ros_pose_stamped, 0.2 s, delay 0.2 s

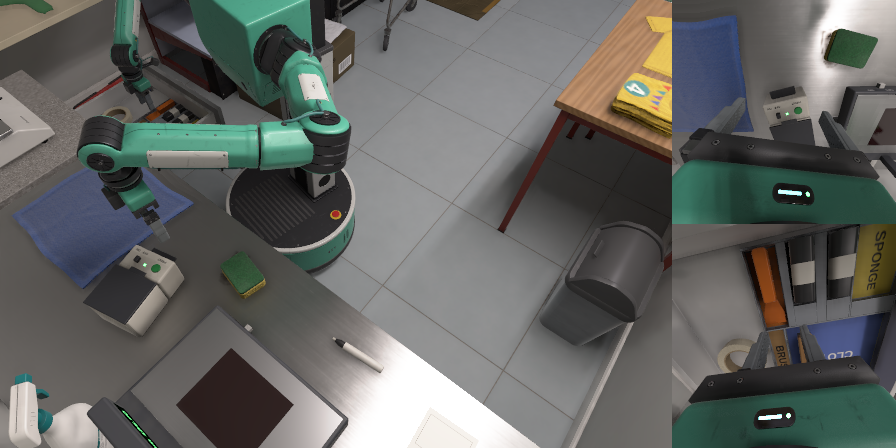R 319 -435 90, -1 0 -100, -19 98 1, 46. L 575 422 495, 0 0 -100, 0 100 0, 110. Base. Camera 609 1068 1229, -35 -44 -83, -77 64 -1
right_pose: {position: {x: 0.3195, y: -0.4348, z: 0.0896}, orientation: {x: 0.095, y: -0.995, z: -0.003, w: 0.002}}
right_gripper: {position: 0.0461}
left_pose: {position: {x: 0.5748, y: 0.4217, z: 0.4947}, orientation: {x: 0.000, y: -1.000, z: 0.000, w: 0.000}}
left_gripper: {position: 0.1100}
base: {forward: 0.0000, left: 0.0000, turn_left: 0.000}

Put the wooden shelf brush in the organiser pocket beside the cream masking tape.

right_pose: {position: {x: 0.4099, y: -0.3913, z: 0.0919}, orientation: {x: 0.090, y: -0.996, z: 0.000, w: 0.000}}
left_pose: {position: {x: 0.5749, y: 0.4217, z: 0.4947}, orientation: {x: 0.000, y: -1.000, z: 0.000, w: 0.000}}
base: {forward: 0.0000, left: -0.0001, turn_left: 0.000}
